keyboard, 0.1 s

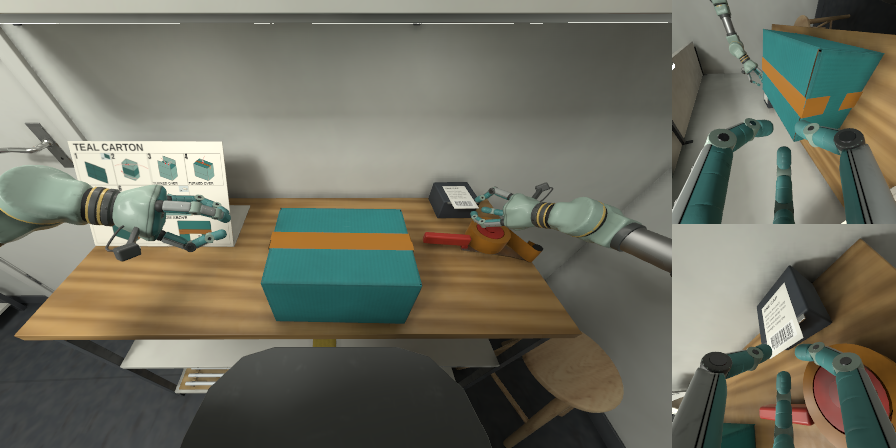R 424 466 534, -36 53 76, 23 85 -48, 32, tips 0 -24 146, 20 11 146, -21 12 146. L -218 318 327, 87 42 24, -22 78 -59, 30, tips 0 23 147, 20 -11 147, -20 -11 147. Base. Head 0 45. Camera 1368, 0 71 71, 100 0 0

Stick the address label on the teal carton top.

-
